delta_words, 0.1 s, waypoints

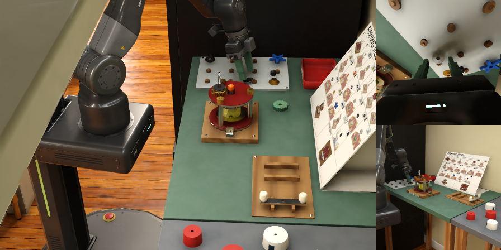R 144 1007 1689, 22 97 -12, 48 0 88, 48. Base. Camera 1041, -2 58 81, 100 4 0

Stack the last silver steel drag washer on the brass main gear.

R right 1 down 7 tipaway 0 B500500500
